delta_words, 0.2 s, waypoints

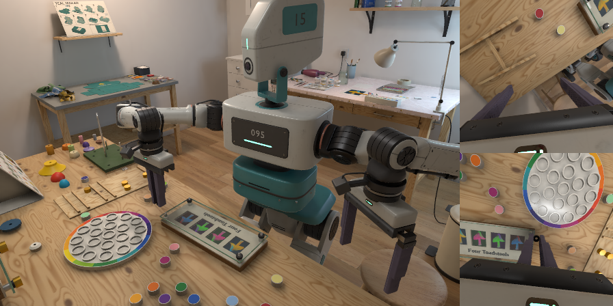R -229 532 801, -1 100 1, -76 -1 65, 16. L 270 492 499, 0 100 1, -31 -2 95, 128. Base. Camera 617, -1 43 90, 100 3 0

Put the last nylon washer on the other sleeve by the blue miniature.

R right 15 down 11 near 8 ccw 2 close 6 L up 1 B500500500
